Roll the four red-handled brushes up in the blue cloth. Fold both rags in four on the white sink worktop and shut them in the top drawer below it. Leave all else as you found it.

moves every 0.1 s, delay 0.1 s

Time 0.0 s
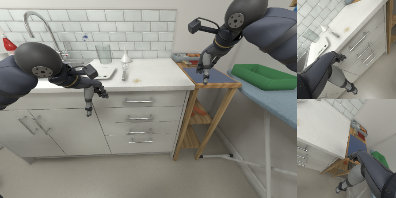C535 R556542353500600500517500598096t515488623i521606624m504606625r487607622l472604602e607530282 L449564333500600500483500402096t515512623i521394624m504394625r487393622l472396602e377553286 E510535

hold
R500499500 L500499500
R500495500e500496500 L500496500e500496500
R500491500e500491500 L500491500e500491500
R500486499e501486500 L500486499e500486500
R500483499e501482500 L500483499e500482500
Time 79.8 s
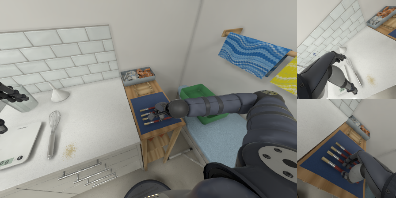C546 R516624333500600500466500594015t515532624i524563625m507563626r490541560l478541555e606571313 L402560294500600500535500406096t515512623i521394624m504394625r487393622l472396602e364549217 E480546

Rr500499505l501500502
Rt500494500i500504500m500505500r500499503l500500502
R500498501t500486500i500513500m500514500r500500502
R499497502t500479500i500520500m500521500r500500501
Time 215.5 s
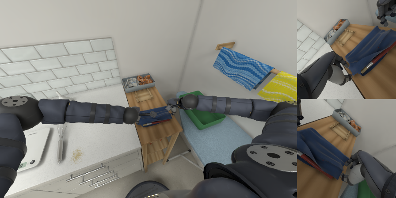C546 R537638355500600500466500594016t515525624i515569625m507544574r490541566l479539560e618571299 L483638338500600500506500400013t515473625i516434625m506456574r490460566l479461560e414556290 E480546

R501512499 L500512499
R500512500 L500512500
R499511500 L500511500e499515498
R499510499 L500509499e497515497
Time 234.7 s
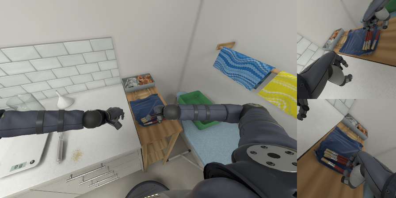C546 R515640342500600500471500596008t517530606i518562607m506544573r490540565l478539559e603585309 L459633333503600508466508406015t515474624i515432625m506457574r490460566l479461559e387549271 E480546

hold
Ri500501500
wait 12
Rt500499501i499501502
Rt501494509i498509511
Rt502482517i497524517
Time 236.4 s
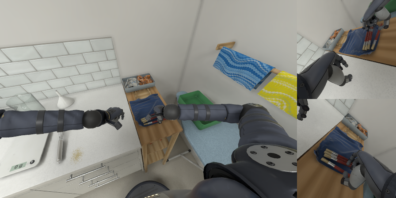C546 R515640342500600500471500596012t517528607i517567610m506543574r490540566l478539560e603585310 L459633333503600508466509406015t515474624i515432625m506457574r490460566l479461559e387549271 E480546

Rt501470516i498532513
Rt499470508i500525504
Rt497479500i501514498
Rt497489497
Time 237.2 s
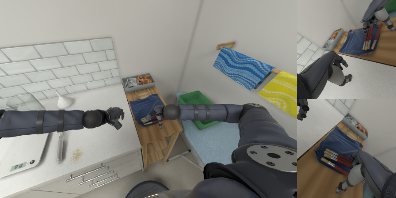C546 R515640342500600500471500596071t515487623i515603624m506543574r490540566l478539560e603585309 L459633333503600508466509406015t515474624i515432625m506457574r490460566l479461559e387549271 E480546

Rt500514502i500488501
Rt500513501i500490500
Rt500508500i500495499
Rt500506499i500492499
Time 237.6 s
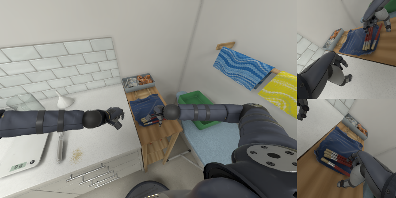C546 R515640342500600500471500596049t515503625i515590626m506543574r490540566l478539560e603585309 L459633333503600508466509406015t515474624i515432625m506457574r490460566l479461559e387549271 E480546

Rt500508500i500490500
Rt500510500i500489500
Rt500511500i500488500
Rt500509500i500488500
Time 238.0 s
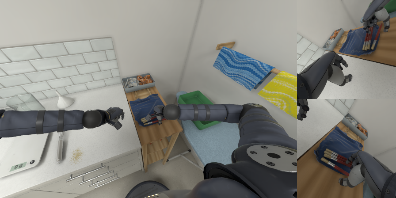C546 R515640342500600500471500596033t515513625i515579626m506543574r490540566l478539560e603585310 L459633333503600508466509406015t515474624i515432625m506457574r490460566l479461559e387549271 E480546

Rt500509500i500487500
Rt500509500i500494500
hold
Rt500508498i501489497m500500499r500500499l501500499
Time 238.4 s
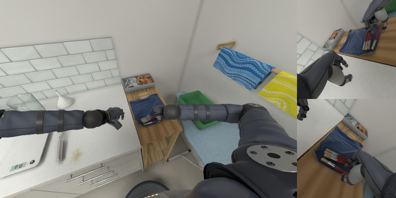C546 R515640342500600500471500596014t515525625i515566626m506543574r490540566l478539560e603585310 L459633333503600508466509406015t515474624i515432625m506457574r490460566l479461559e387549271 E480546

Rt500503500i500498500m500500501r500500501l501500500
Rt500507498i501493498m500501500r500500499l500500499
Rt501517495i502485495m500500497r500500497l500500498
Rt500500501i500503501m500501500r500500501l500500501
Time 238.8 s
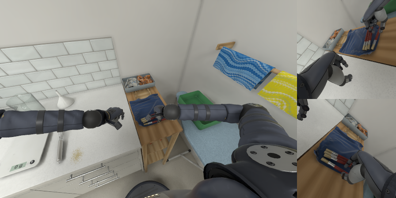C546 R515640342500600500471500596004t515532623i516559624m506544574r490540565l479539559e603585310 L459633333503600508466509406015t515474624i515432625m506457574r490460566l479461559e387549271 E480546

Ri499509502m500500501r500500502l500500501
Ri498511503r500500502
hold
hold
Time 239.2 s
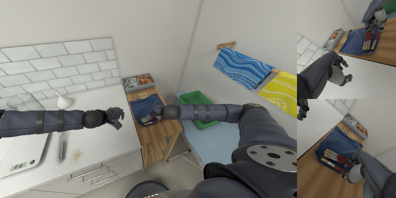C546 R515640342500600500471500596009t515530625i515564626m506544574r490540566l478539560e603585310 L459633333503600508466509406015t515474624i515432625m506457574r490460566l479461559e387549271 E480546

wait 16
R500502499
R500503499501499500500
R499504499
R499504499
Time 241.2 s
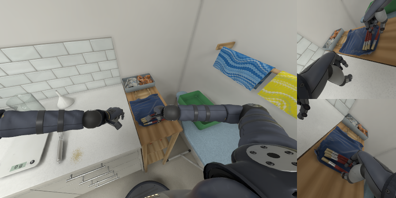C546 R515641342500600500470499596009t515530625i515564626m506544574r490540566l478539560e603585309 L459633333503600508466508406015t515474624i515432625m506457574r490460566l479461559e387549271 E480546

R499505499
R499506499
R499506499
R500505499
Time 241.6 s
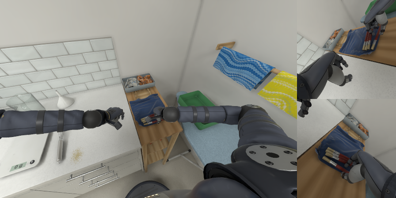C546 R514644342500600501470499596009t515530625i515564626m506544574r490540566l478539560e602586309 L459633333503600508466509406015t515474624i515432625m506457574r490460566l479461559e387549271 E480546

R500504500
R500504500
R500504500
R500503500
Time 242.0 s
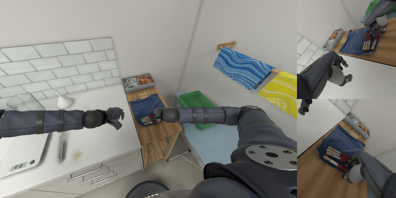C546 R514646342500600500470500595009t515530625i515564626m506544574r490540566l478539560e602587309 L459633333503600508466509406015t515474624i515432625m506457574r490460566l479461559e387549271 E480546

hold
hold
Rt500506500i501495500
Rt500507500i501494500
Rt500507500i501494500
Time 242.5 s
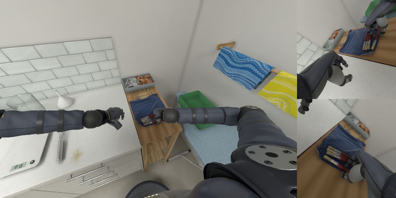C546 R514646342500600500470500595006t515532625i516562626m506544574r490540566l478539560e602587309 L459633333503600508466509406015t515474624i515432625m506457574r490460566l479461559e387549271 E480546

Rt500507500i501494500
Rt500505499i500496499
Rt500511497i501489497m500500498r500500498l501500498
Rt501514496i502486496m500500497r500500497
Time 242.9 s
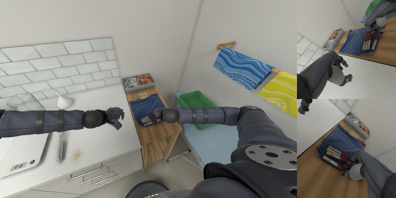C546 R514646342500600500470499595000t515536626i516559626m506544574r490540566l478539560e602587309 L459633333503600508466509406015t515474624i515432625m506457574r490460566l479461559e387549271 E480546

Ri502487496m500500497r500500497l501500497
Rm500500497r500500497
Ri502487496m500500497r500500497l501500497
hold
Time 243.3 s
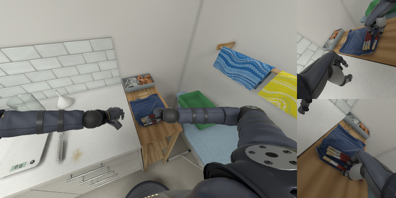C546 R514646342500600501470499596000t515536626i516558626m506544569r490540562l479539556e602587309 L459633333503600508466509406015t515474624i515432625m506457574r490460566l479461559e387549271 E480546

Rm500500497r500500497l500500498
Rm500500497l500500498
hold
Rm500500497r500501498l500501498
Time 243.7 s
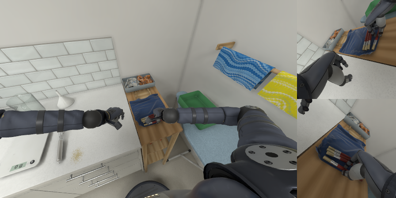C546 R514646342500600501470499596000t515537626i516558627m506544566r490540559l479539553e602587309 L459633333503600508466509406015t515474624i515432625m506457574r490460566l479461559e387549271 E480546

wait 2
R500500500m500501498r499501499l500501499
R500499500
R500497500
R500495500t501514496r500501499l500501499
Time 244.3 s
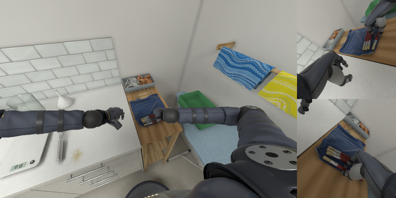C546 R514646342500600500470500596000t515537626i516558627m507545563r490541557l478541551e602587309 L459633333503600508466508406015t515474624i515432625m506457574r490460566l479461559e387549271 E480546

R500494500
R500493500
R500491500e500494502
R500491500e500493503
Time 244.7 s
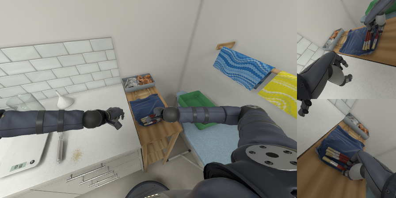C546 R514643342500600500470499596000t514537626i516558627m507545563r490542556l478542551e602586309 L459633333503600508466509406015t515474624i515432625m506457574r490460566l479461559e387549271 E480546

R500495499
hold
R500500500
hold
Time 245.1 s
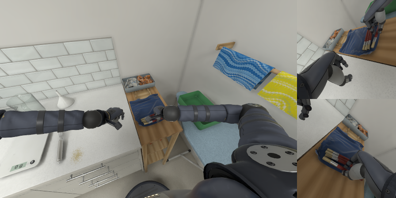C546 R514641342500600501470499596000t514537626i516558627m507545563r490542556l478542551e603585310 L459633333503600508466508406015t515474624i515432625m506457574r490460566l479461559e387549271 E480546

hold
R498498502500499500500
R497496505500498500500
R496496507500498500500
R495496508499497500500
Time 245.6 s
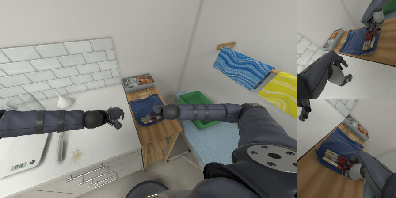C546 R514640343500600500469500595000t514537626i516558627m507545563r490542556l478542551e602585310 L459633333503600508466509406015t515474624i515432625m506457574r490460566l479461559e387549271 E480546

R495497510499496500500
R495498511500496500500
R494499511501495500500
R494500512501495500500
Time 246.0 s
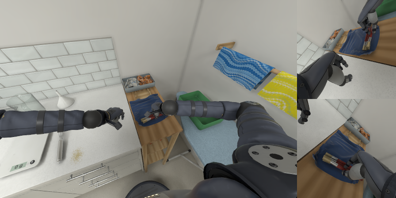C546 R511640347500600500463500593000t514537626i516558627m507545563r490542556l478542551e601584312 L459633333503600508466509406015t515474624i515432625m506457574r490460566l479461559e387549271 E480546

R493500511500495500500
R494501510500496500500
R495503508500497500500
R497505505500498500500
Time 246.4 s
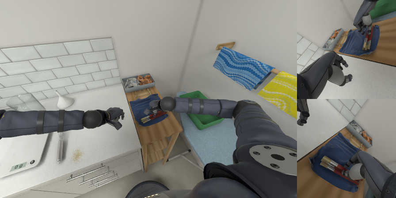C546 R509640352500600500457500590000t514537626i516558627m507545563r490542556l478542551e599584313 L459633333503600508466508406015t515474624i515432625m506457574r490460566l479461559e387549271 E480546

R499506503
R500507501
R500505500
hold
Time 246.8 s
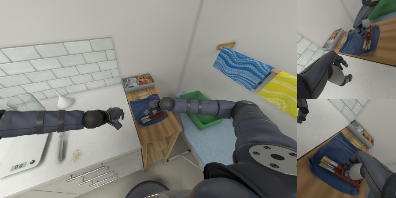C546 R508643353500600500456500590000t514537626i516558627m507545563r490542556l478542551e598585313 L459633333503600508466508406015t515474624i515432625m506457574r490460566l479461559e387549271 E480546

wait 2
Rt501507498i501493498r500501500
Rt499500500i500499500r500500499
Rt500498500i500501500r500499500
Rt500498500i500503500r500499500
Rt501497499i500504499
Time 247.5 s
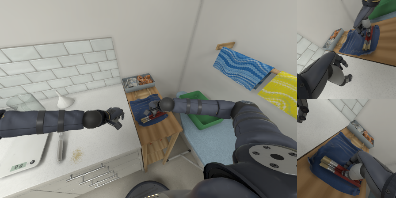C546 R508643353500600500456500590002t514535626i515559627m507545563r490542556l478542550e598585313 L459633333503600508466508406015t515474624i515432625m506457574r490460566l479461559e387549271 E480546

Rt500493499i499507499m500500502r500499502l500499501
Rt500493499m500497504r500501504l500499503
Rt500496499i499503499m500500505r500499505l501498506
Ri500500499m500498505l500499504
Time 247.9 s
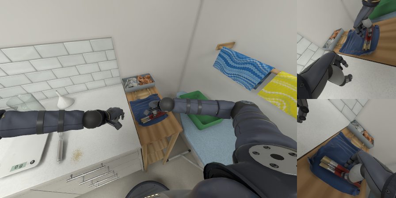C546 R508643353500600500456500590011t514529625i515566626m507544565r490541558l478541552e598585313 L459633333503600508466509406015t515474624i515432625m506457574r490460566l479461559e387549271 E480546

Rt501501500i500499500m500500507r500499506l500500502
Rl500500502
hold
Ri500499500m499501502
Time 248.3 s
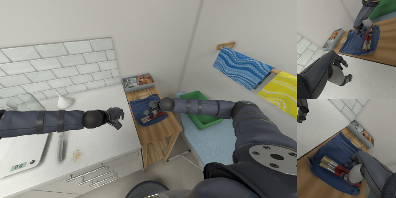C546 R508643353500600500456500590011t515528624i515566626m507543572r490540565l478540556e598585313 L459633333503600508466508406015t515474624i515432625m506457574r490460566l479461559e387549271 E480546

Rl501500502
hold
hold
Rl500499501
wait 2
R500494500
R501488500
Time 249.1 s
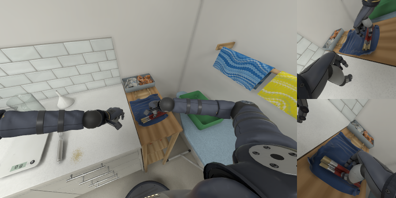C546 R508643353500600500456500590011t515529625i515565626m506544574r490540566l479539560e598585313 L459633333503600508466508406015t515474624i515432625m506457574r490460566l479461559e387549271 E480546

R505486500500499500500
R510488500500497500500
R516491500500495500500
R522494501500494500500
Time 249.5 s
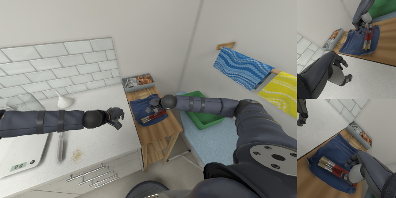C546 R511637353500600500453500588011t515529625i515565626m506544574r490540566l479539560e602581312 L459633333503600508466509406015t515474624i515432625m506457574r490460566l479461559e387549271 E480546

R525495501500494500500
R526496500500493500500
R526497500500492500500
R525499500500491500500
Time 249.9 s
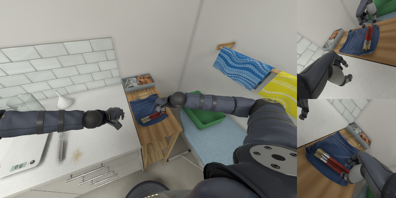C546 R520636354500600500446500584011t515529625i515565626m506544574r490540566l479539560e609576307 L459633333503600508466508406015t515474624i515432625m506457574r490460566l479461559e386549271 E480546

R522501500500491500500
R520502501500490500500
R517503501500491500500
R514502500500492500500
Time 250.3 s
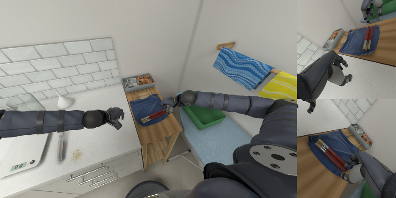C546 R530636354500600500435500576011t515529625i515565626m506544574r490540566l479539560e617570301 L459633333503600508466509406015t515474624i515432625m506457574r490460566l479461559e386549271 E480546

R508502500
R503500500
hold
hold
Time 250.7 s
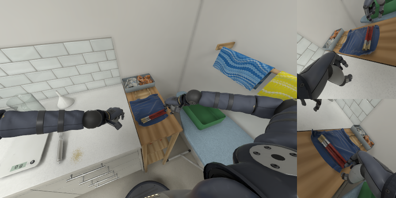C546 R534636354500600500430500571011t515529625i515565626m506544574r490540566l479539560e619567299 L459633333503600508466508406015t515474624i515432625m506457574r490460566l479461559e386549271 E480546

R500500500499496500500t500497500i500502500 L504500500499502500500t500505500i500495500
R500501500499492500500 L509500500499503501500
R500501500500490500500i500502500 L511501500499503501500
R500501500500490500500 L512501501499503501500t500502500
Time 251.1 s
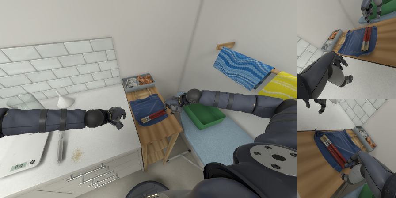C546 R534637354500600500424501565014t515526625i515567626m506544574r490540566l479539560e619567299 L461633333503600507463507407021t515478624i515428625m506457574r490460566l479461559e388548272 E480546

R499500500500489500500 L513500501499504500500
R499501500500488500500 L513500500499504500500
R500501500500487501500 L514501500499505501500
R500501500500487501500e498498503 L516501500499505501500
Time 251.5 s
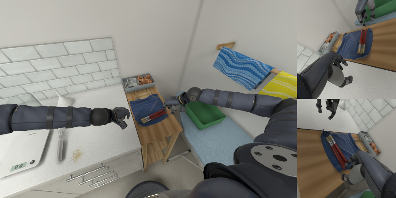C546 R534637354500600500414500552015t515526625i515567626m506544574r490540566l479539560e618567300 L467633333502600505458506410022t515479624i515427625m506457574r490460566l479461559e392548275 E480546

R500501500500486500500 L517500501499505501500
R500501500500484500500 L518501501498505501500e515493511
R500501500500484500500 L518501501498506501500e518492512
R500501500500484500500 L518500500499506501500e518492511
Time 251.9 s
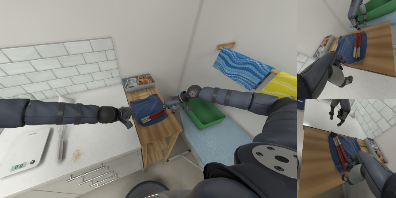C546 R534638354500600499405500532015t515526625i515567626m506544574r490540566l479539560e617567301 L474634333501600502451503413022t515479624i515427625m506457574r490460566l479461559e398546280 E480546

R499501500500484500500 L518501500499505500500e517495510
R499501499500484500500 L517502501498505500500e512503508
R500500500500485500500 L515503502499504501500e508512506
R500502500500486500500 L513506502499503501500e504518504
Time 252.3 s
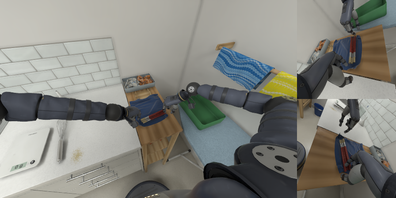C546 R533638354500600499400500506015t515526625i515567626m506544574r490540566l479539560e614570304 L482635334500600500443500418022t515479624i515427625m506457574r490460566l479461559e405546285 E480546

R500504500500487500500 L509510501e501520502
R500506500500490500500 L506511501e500518501
R500510499500495500500e497504502 L503512500e499518500
R500512499e497502503 L501511500e499517498
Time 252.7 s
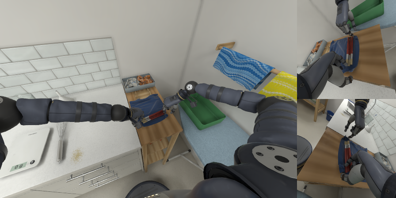C546 R533640354499600499400499492015t515526625i515567626m506544574r490540566l479539560e612571306 L485639334500600499442499418022t515479624i515427625m506457574r490460566l479461559e406552286 E480546

R500514499e497504502 L500510500e497516498
R499513500 L500510500e498515498
R500508500
L500502500
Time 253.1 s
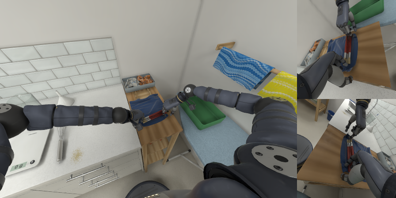C546 R533645354499600500400499492015t515526625i515567626m506544574r490540566l479539560e611573307 L485643334500600499442499418022t515479624i515427625m506457574r490460566l479461559e405559285 E480546

hold
hold
hold
hold
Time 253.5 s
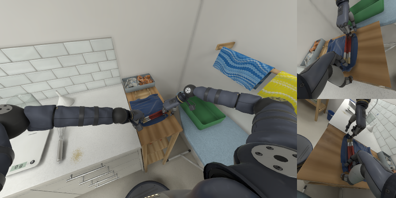C546 R533646354499600500400499492015t515526625i515567626m506544574r490540566l479539560e611573307 L485643334500600500442499418022t515479624i515427625m506457574r490460566l479461559e405560285 E480546

hold
R500501500
R500502500
hold
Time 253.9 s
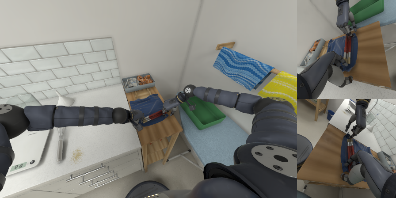C546 R533646354500600500400500492015t515526625i515567626m506544574r490540566l479539560e611573307 L485643334500600500442499418022t515479624i515427625m506457574r490460566l479461559e405559285 E480546

R499501500
R499501500
R500502499
hold
hold
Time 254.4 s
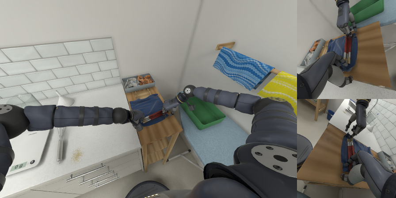C546 R533646354499600500400499492015t515526625i515567626m506544574r490540566l479539560e611574307 L485643334500600500442499418022t515479624i515427625m506457574r490460566l479461559e405559285 E480546

hold
Rt500506500i500495500
R501502500
R502503500t500507500i500494500
Rt500506500i500493500
R503502500t501506500i501492500
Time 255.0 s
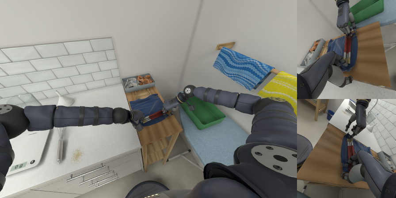C546 R533646354499600500400499492009t515530625i515564626m506544574r490540566l479539560e611574307 L486643334500600500442499418022t515479624i515427625m506457574r490460566l479461559e405560285 E480546

Rt500505500i501491499
R504503500t500505500i501490499
R503503500500499499500t500505500i501492499
R503503500t500506499i501491498
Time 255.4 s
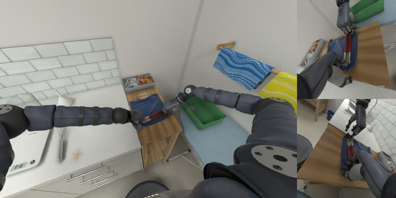C546 R534646354499600500400499492000t515538625i516556627m506544574r490540566l479539560e611573307 L486643334500600500442499418022t515479624i515427625m506457574r490460566l479461559e405560285 E480546

R503503500t500506500i501492498
Rt500506500
R502503500
Rt500507497i501492497
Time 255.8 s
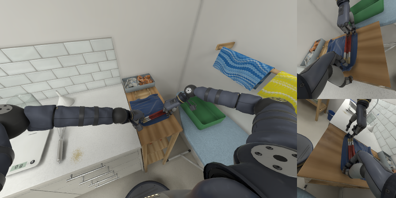C546 R535646354500600500400500491000t515542625i516552626m506544574r490540566l479539560e611573307 L485643334500600500442499418022t515479624i515427625m506457574r490460566l479461559e405560285 E480546

R502503500t502522491i504477490m501500497r500500498l500501498
R502503500t504534483i507466481r500500497l501500497
Rt505537481i508463478m500500497r500500497l501501497
Rt505537481m500500497r500500497l501501497
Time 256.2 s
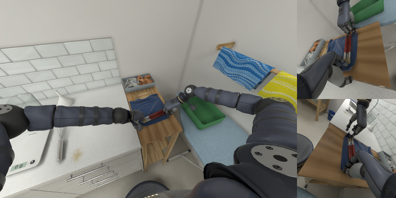C546 R535646354500600500400500491000t514543625i517552626m507544572r490540564l479539558e611573307 L485643334500600500442499418022t515479624i515427625m506457574r490460566l479461559e405560285 E480546

Rm500500497r500500497
Rm500500497r500500497l500500498
Rm500500497r500500497l500500498
Rm500500497l500500498
Rm500500497r500501498l500501498 Lt500495500i499504500
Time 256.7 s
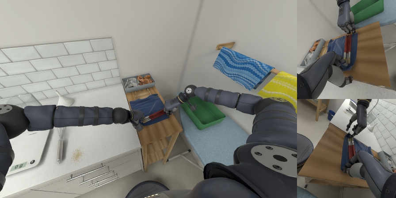C546 R535646354500600500400500491000t511545624i517551626m506544567r490540559l479540554e611573307 L485643334500600500442499418022t515479624i515427625m506457574r490460566l479461559e405560285 E480546

Rm500500497l500501498
Rr500501498 Lt500495500i500505500
Rm500501498r499501499l500501499 Lt500496500i500505500
Rr499501499 Lt500496500i500505500
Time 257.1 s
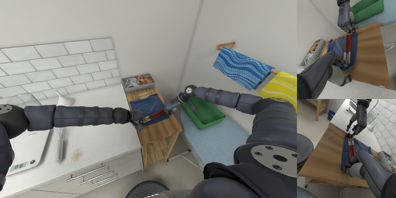C546 R535646354500600500400500491000t511545624i517551626m506544564r491541557l478541552e611573307 L485643334500600500442499418016t515475624i515431625m506457574r490460566l479461559e405560285 E480546

Rr499502499 Lt500496500i500505500
Lt500496500i500505500
Lt500496500i501505500
Lt500496500i501505500
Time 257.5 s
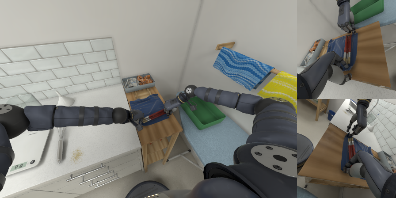C546 R535646354500600500400500491000t511545624i517551626m506545563r490543556l478542551e611573307 L485643334500600500442499418008t515470624i515437626m506457574r490460566l479461559e405560285 E480546

Lt500496500i501505500
Lt500496500i500505500
Lt500496500i500505500
Lt500496500i501506500
